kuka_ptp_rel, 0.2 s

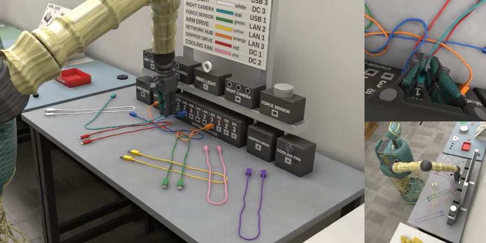R joints 119 8 33 89 -53 -43 58, 824 -21 53, 9 -1 -100, 11 99 0, 15. Torso joints 644. Camera -379 -1265 751, 66 64 -39, 70 -71 1

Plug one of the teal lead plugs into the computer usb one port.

PTP_REL {A1 -0.52, A2 0.04, A3 0.13, A4 -1.11, A5 0.33, A6 -0.49, A7 -0.83}
GRIP(0.3)
